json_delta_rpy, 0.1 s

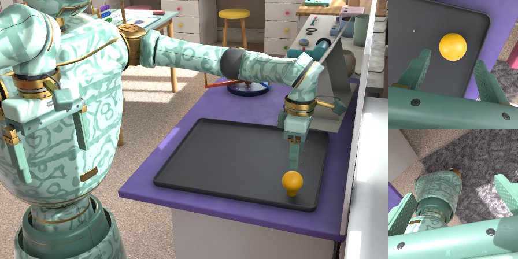R 451 -238 295, 0 0 -100, 0 -100 0, 110. L 662 253 110, -1 -1 -100, 27 -96 1, 61. Base. Camera 1030 -596 671, -55 69 -47, 80 60 -5

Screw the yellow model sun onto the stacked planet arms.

{"left": {"position": {"x": 0.1, "y": -0.2, "z": -1.2}}}
